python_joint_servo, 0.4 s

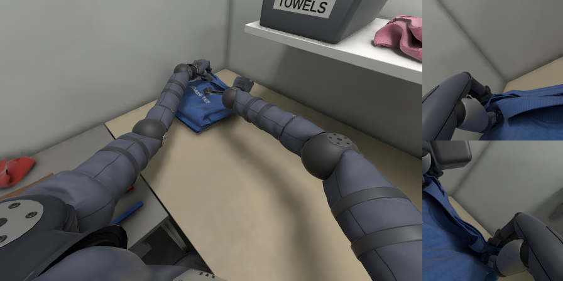R joints 80 -14 -93 41 11 -56 86, 767 127 78, 56 -1 -83, 83 -1 56, 3, tips 17 33 125, 21 52 126, 2 49 125, -12 45 120, -27 87 110. L joints 62 14 -6 37 34 -30 -24, 865 313 79, 57 -4 -82, -82 7 -57, 4, tips 17 -37 125, 23 -57 127, 4 -54 126, -12 -47 121, -28 -49 110. Torso joints 579. Base. Head 20 49. Camera 123 27 488, 62 23 -75, 34 -94 0
right.servo_j([1.395, -0.239, -1.619, 0.718, 0.196, -0.971, 1.509])
right.gripper.move(0.003)
right.move_thumb(0.017, 0.033, 0.125)
right.move_index(0.021, 0.052, 0.126)
right.move_middle(0.002, 0.049, 0.125)
right.move_ring(-0.012, 0.045, 0.120)
right.move_little(-0.027, 0.087, 0.110)
left.servo_j([1.090, 0.237, -0.110, 0.644, 0.599, -0.525, -0.410])
left.gripper.move(0.004)
left.move_thumb(0.017, -0.037, 0.125)
left.move_index(0.023, -0.057, 0.127)
left.move_middle(0.004, -0.054, 0.126)
left.move_ring(-0.012, -0.047, 0.121)
left.move_little(-0.028, -0.049, 0.110)
torso.move(0.579)
base.move(0.000, 0.000, 0.000)
head.move(0.349, 0.851)

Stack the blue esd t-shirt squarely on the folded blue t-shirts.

right.servo_j([1.397, -0.238, -1.617, 0.722, 0.198, -0.975, 1.507])
right.gripper.move(0.000)
right.move_thumb(0.018, 0.057, 0.115)
right.move_index(0.020, 0.040, 0.121)
right.move_middle(0.004, 0.048, 0.123)
right.move_ring(-0.012, 0.053, 0.122)
right.move_little(-0.027, 0.086, 0.110)
left.servo_j([1.089, 0.237, -0.109, 0.649, 0.595, -0.527, -0.406])
left.gripper.move(0.000)
left.move_thumb(0.018, -0.060, 0.114)
left.move_index(0.020, -0.045, 0.121)
left.move_middle(0.005, -0.051, 0.123)
left.move_ring(-0.012, -0.052, 0.121)
left.move_little(-0.029, -0.055, 0.110)
head.move(0.346, 0.852)
